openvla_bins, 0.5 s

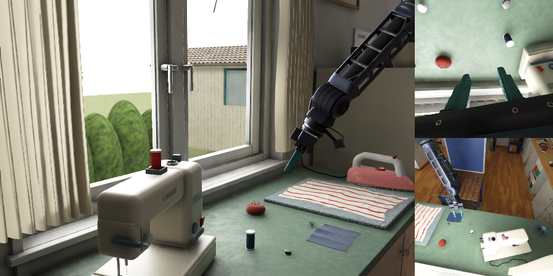R 244 85 1174, -45 84 30, -32 16 -93, 47. Camera 513, 0 -99 -17

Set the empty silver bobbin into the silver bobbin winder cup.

182 179 177 128 145 129 108
